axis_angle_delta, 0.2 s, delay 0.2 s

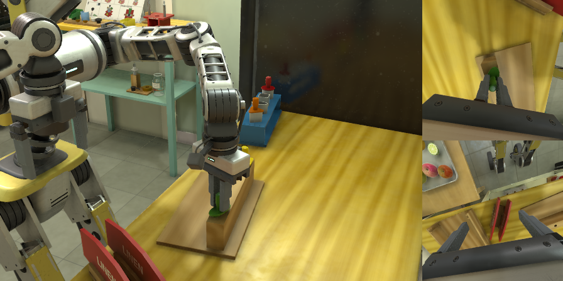R 321 -234 1111, 0 0 -100, 0 100 0, 110. L 526 -26 962, 0 -1 -100, -96 27 0, 15. Base. Camera 903 -721 1497, -44 78 -45, 87 50 0

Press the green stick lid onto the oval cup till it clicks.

right position: 0.0 0.0 0.0
left position: 0.0 0.0 1.9; gripper: 0.8
base: 0.0 0.0 0.0
